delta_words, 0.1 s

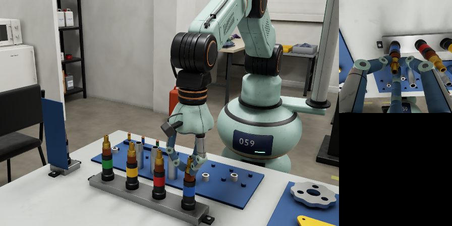R 51 346 664, 0 100 0, -44 0 90, 12, tips 0 -15 146, 9 9 145, -11 9 146. Base. Camera 469, 1 32 95, 100 -2 0

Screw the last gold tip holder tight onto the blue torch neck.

R right 1 near 1 tipaway 0 close 12t500503498i496499498m504497498 B500500500
